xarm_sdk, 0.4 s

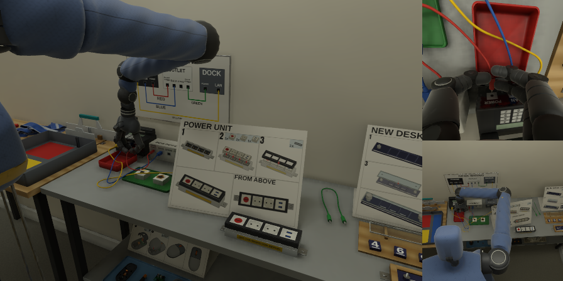R 754 90 40, 3 11 -99, 6 99 11, 2, tips 0 -14 158, 15 6 160, -15 14 160. Base. Camera -187 -763 593, 83 40 -38, 43 -90 0
arm.set_servo_cartesian([754.2, 89.6, 40.4, 173.6, 1.2, 176.2])
arm.set_gripper_position(9)
arm.move_thumb(0.0, -14.2, 157.8)
arm.move_index(15.2, 6.1, 160.3)
arm.move_middle(-15.2, 13.7, 160.1)
base.move(0.0, 0.0, 0.0)

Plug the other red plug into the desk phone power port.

arm.set_servo_cartesian([762.8, 89.3, 38.1, 173.9, 0.5, 176.7])
arm.set_gripper_position(0)
arm.move_thumb(0.0, -5.3, 152.9)
arm.move_index(15.2, -1.9, 155.3)
arm.move_middle(-15.2, 4.6, 156.1)
